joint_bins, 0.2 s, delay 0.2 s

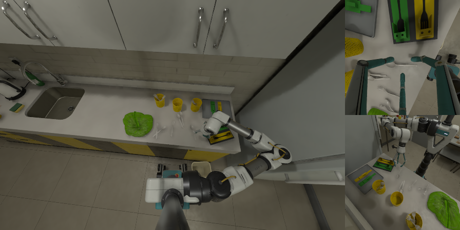R joints 76 72 -71 132 -103 88 79, 404 -242 97, 26 1 -97, -90 36 -24, 57, tips 0 -35 200, 30 18 199, -30 18 200. Torso joints 377. Base. Camera 62 -10 1004, 48 0 -87, 0 -100 -1

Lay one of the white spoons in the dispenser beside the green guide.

123 113 130 115 131 136 190 83 128 128 128 128 128 128 128 128 128 128 128 128 128
